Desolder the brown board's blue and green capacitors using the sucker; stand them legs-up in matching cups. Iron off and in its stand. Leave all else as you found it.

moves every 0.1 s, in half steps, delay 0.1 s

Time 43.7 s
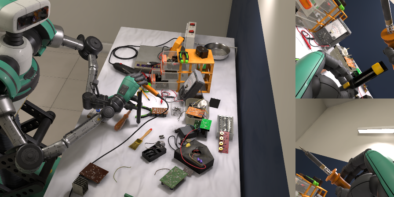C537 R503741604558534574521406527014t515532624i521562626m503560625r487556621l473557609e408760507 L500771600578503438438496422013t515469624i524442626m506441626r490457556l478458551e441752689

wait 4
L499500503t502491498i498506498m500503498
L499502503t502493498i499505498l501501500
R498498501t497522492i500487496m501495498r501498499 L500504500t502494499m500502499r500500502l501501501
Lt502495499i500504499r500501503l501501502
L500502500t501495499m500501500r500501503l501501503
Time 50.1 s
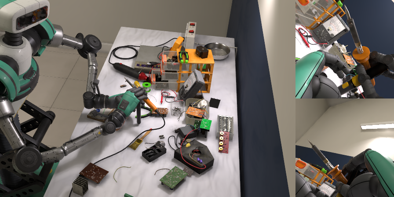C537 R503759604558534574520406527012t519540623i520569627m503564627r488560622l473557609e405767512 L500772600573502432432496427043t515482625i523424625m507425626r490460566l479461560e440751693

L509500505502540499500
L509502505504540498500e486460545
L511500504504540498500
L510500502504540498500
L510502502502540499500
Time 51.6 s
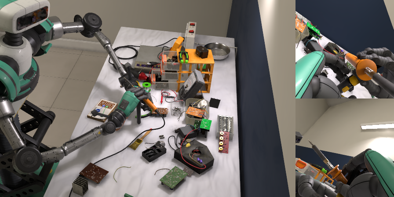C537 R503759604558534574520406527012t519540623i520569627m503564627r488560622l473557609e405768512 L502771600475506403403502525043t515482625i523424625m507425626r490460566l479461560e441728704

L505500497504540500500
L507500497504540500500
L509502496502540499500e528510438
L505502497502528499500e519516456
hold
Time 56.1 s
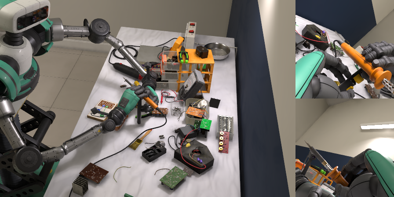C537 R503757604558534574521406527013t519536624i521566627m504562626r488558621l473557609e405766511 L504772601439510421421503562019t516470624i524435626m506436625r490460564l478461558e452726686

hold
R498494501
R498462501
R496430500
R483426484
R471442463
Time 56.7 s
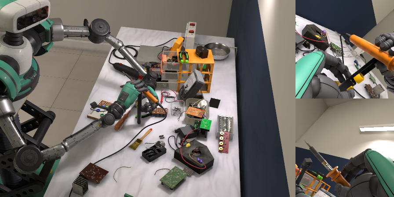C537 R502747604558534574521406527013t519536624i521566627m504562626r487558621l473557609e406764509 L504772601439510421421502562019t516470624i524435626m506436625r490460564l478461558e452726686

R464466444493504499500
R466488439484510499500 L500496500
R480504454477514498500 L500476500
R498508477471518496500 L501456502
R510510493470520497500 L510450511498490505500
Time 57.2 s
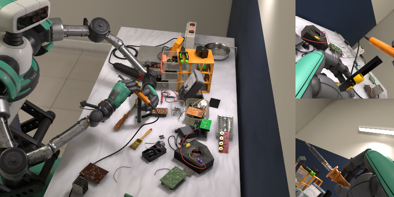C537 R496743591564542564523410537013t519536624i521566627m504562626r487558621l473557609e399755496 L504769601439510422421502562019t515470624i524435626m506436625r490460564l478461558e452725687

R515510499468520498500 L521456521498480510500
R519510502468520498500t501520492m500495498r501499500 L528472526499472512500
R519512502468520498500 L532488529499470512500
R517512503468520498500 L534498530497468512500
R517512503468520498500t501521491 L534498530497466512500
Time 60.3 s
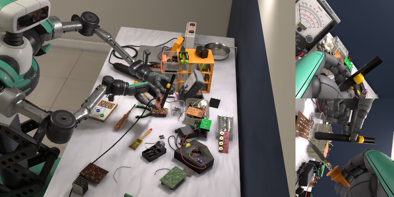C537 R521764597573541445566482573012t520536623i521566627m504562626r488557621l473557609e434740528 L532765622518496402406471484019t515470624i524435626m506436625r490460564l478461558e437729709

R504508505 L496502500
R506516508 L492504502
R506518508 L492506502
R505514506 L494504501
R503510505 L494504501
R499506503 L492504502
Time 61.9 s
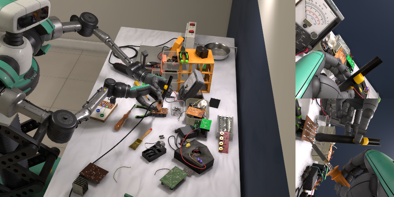C537 R522769599573541445566482573012t520537623i521566627m504562626r488556621l473557609e434743531 L529767623518496402406471484019t515470624i524435626m506436625r490460564l478461558e435731711

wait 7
L499500498
R498500501 L499502498
hold
L498502501
L497504499
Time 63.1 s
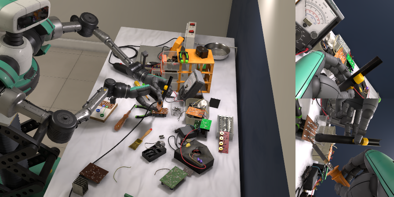C537 R522769599573541445566482573012t520537623i520567627m504562626r488556621l473557609e434743531 L529767622518496402406471484019t515470624i524435626m506436625r490460564l478461558e435731711

hold
hold
hold
R500500500
hold
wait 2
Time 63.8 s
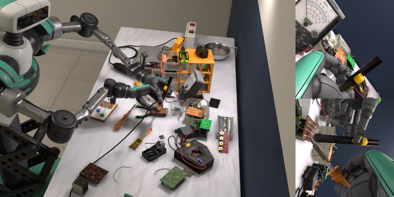C537 R522769599573541445566481573012t520537623i520567627m504562626r488556621l473557609e434743531 L529768622518496402406471484019t515470624i524435626m506436625r490460564l478461558e435731711

hold
hold
Rt499520492m500496499
hold
hold
L501498502
L502498504
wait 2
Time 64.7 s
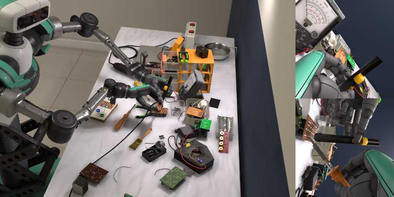C537 R522769599573541445566481573012t520537623i520567627m503562627r488556621l473557609e434743531 L529768623518496402406471484019t515470624i524435626m506436625r490460564l478461558e435731711

hold
hold
hold
hold
hold
Rt499521491
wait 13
R499500503
hold
hold
hold
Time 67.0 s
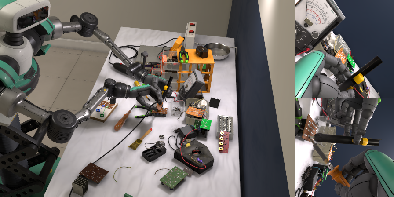C537 R522769599573541445566481573012t520537623i520567627m503562627r488556621l473557609e434743531 L529768623518496402406471484019t515470624i524435626m506436625r490460564l478461558e435731711

hold
hold
hold
R500500500
hold
hold
hold
hold
R498500501
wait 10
R498498501
R497494499 L501496502
R496492497
R496490497498500501500 L500496504
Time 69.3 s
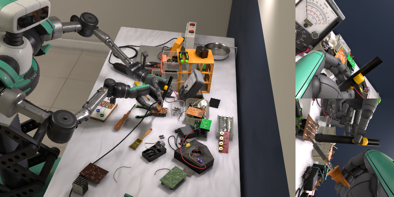C537 R522769599573541445566482573012t519537623i520567627m503562627r488556621l473557609e434743531 L530768623518496402406471484019t515470624i524435626m506436625r490460564l478461558e435731711

Rt498520491m501495497 L499496503
R499496498
R499498498
hold
hold
hold
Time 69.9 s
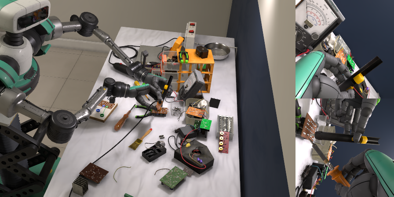C537 R522768598573541445566482573012t519537623i520567627m504562626r488556621l473557609e434742530 L530767623518496402406471484019t515470624i524435626m506436625r490460564l478461558e435730711

R502500504
R504502505
R504502505
R502502504
R499502503
R498502501
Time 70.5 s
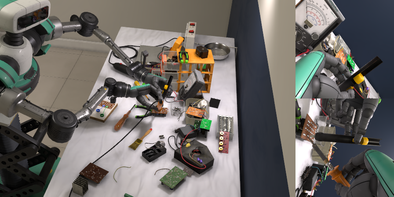C537 R522769599573541445566482573012t519537623i520567627m504562626r488556621l473557609e434743532 L530767623518496402406471484019t515470624i524435626m506436625r490460564l478461558e435730711

hold
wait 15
Rt500520491m500495498
hold
hold
R499500503
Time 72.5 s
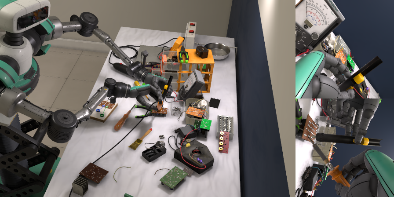C537 R522769599573541445566482573012t519537623i520567627m503562626r488556621l473557609e434743532 L529767623518496402406471484019t515470624i524435626m506436625r490460564l478461558e435730711

hold
hold
R500500500
hold
hold
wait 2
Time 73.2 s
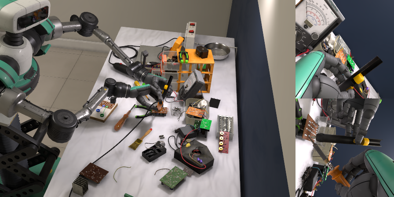C537 R522769599573541445566482573012t519537623i520567627m503562626r488556621l473557609e434743532 L529767623518496402406471484019t515470624i524435626m506436625r490460564l478461558e435730711

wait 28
Rm500496499r501499500
hold
hold
hold
hold
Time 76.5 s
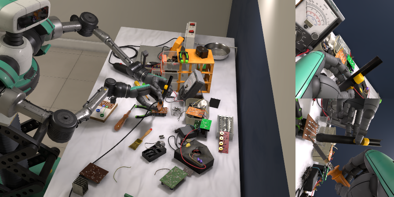C537 R522769599573541445566482573012t519537623i520567627m503562627r488556622l473557609e434743532 L529767623518496402406471484019t515470624i524435626m506436625r490460564l478461558e435730711

hold
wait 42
R498498501
R498496501
R500494500
R500494500
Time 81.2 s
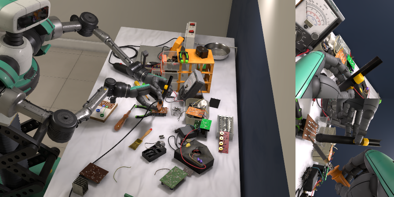C537 R522769600573541445566482573012t519537623i520567627m503563627r488556622l473557609e434743532 L530767623518496402406471484019t515470624i524435626m506436625r490460564l478461558e435730711

R500494500
hold
Rt500519492m500495498
hold
hold
R500500500
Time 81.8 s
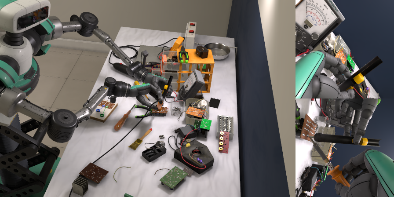C537 R522768600573541445566482573012t520537623i520567627m503562627r488556622l473557609e435743532 L530767623518496402406471484019t515470624i524435626m506436625r490460564l478461558e435730711

R500502500
hold
R500502500
hold
R498502501
hold
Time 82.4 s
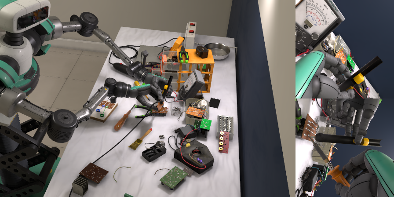C537 R523769599573541445566482573012t520537623i520567627m503562627r488556622l473557609e434743532 L530767623518496402406471484019t515470624i524435626m506436625r490460564l478461558e435730711

hold
hold
hold
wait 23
Rt498519493m501495498r500498499
R500500500
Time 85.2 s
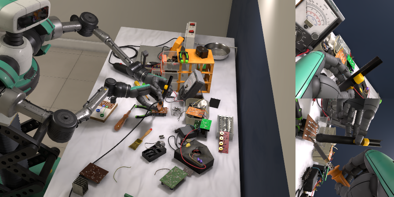C537 R523769600573541445566482573012t520537623i520567627m503562627r488556621l473557609e434743532 L530767623518496402406471484019t515470624i524435626m506436625r490460564l478461558e435730711

hold
hold
hold
hold
hold
hold
hold
Rt499520492r499500500
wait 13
R497500499
hold
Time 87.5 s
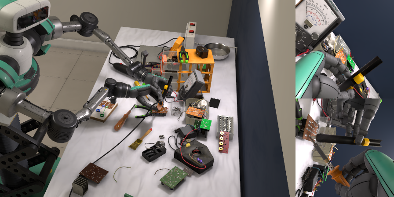C537 R523769600573541445566482573012t520537623i520567627m503562627r487556621l473557609e434743532 L530767623518496402406471484019t515470624i524435626m506436625r490460564l478461558e435730711

Rt498520492r500498499
hold
hold
hold
hold
hold
hold
hold
hold
Rr501500500
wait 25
Rt498520491r499501500
hold
hold
Rr500499500
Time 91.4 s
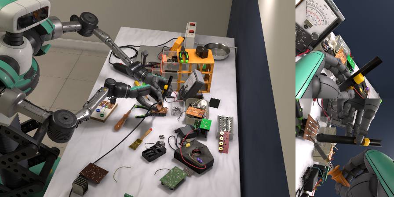C537 R522770599573541445566482573012t520538623i520567627m503562627r487556621l473557609e434743532 L530767623518496402406471484019t515470624i524435626m506436625r490460564l478461558e435730711

hold
hold
hold
hold
hold
hold
hold
hold
hold
hold
hold
hold
hold
hold
hold
hold
hold
hold
hold
hold
hold
hold
hold
hold
hold
hold
hold
hold
hold
hold
hold
hold
hold
Rt497519492r501499500
hold
hold
hold
hold
hold
hold
hold
hold
hold
hold
hold
hold
hold
hold
hold
hold
hold
hold
hold
hold
Rm501496498r500498499
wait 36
Rt498520491i500483495
hold
hold
hold
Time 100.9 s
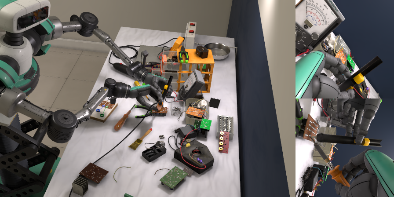C537 R522770599573541445566482573012t520538623i521567627m504562627r488555621l473557609e434743532 L530767623518496402406471484019t515470624i524435626m506436625r490460564l478461558e435730711

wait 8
R498496501
Re504492498
R499494498
R498494496
R498494496
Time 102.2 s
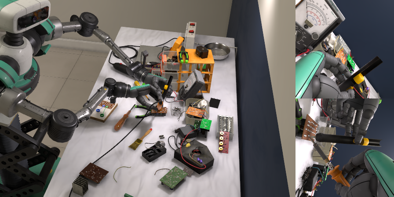C537 R522769599573541445566482573012t520538623i521567627m504563627r488555621l473557609e435742532 L530767623518496402406471484019t515470624i524435626m506436625r490460564l478461558e435731711

hold
R499498498
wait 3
R498500501t499519492m500496499r500498499
R498502501
R498504501
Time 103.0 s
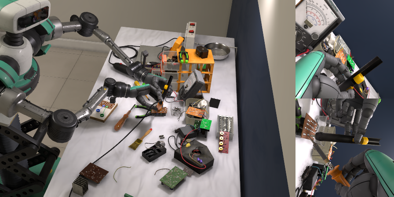C537 R522769599573541445566482573012t520538623i521567627m504563627r488555621l473557609e435742531 L530767623518496402406471484019t515470624i524435626m506436625r490460564l478461558e435730711

hold
hold
R500500500
hold
R498500501
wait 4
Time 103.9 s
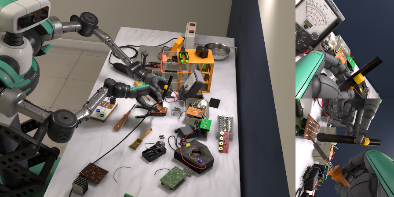C537 R522770599573541445566482573012t520538623i521567627m504563627r488555621l473557609e434742531 L530767623518496402406471484019t515470624i524435626m506436625r490460564l478461558e435730711

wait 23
R500500500
Rt500519492m500495498
hold
hold
hold
hold
hold
hold
hold
R500498500
hold
R500496500
hold
hold
hold
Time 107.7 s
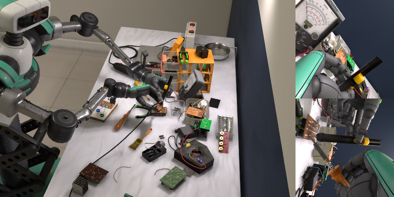C537 R522769599573541445566482573012t520538623i521567627m503563627r488555620l473557609e435742531 L530767623518496402406471484019t515470624i524435626m506436625r490460564l478461558e435730711

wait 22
R499498498
R500496496
hold
R501496497
R501498497
R501500497
hold
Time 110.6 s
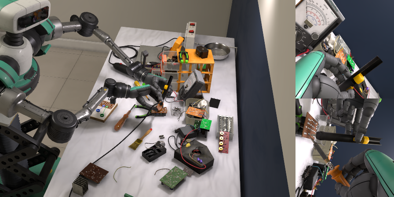C537 R522769598573541445566482573012t520538623i521567627m503562627r488555620l473557609e434742531 L530767623518496402406471484019t515470624i524435626m506436625r490460564l478461558e435730711

R500502500
hold
R499500503
hold
hold
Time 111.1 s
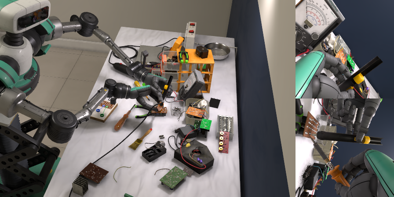C537 R523770598573541445566482573012t520538623i521567627m503562627r488555620l473557609e434742531 L530767623518496402406471484019t515470624i524435626m506436625r490460564l478461558e435730711

hold
hold
hold
R500500500
Rt498519492m501494497r500499500
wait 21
R500500500
hold
hold
hold
hold
hold
hold
hold
hold
hold
hold
hold
hold
R498500501
hold
hold
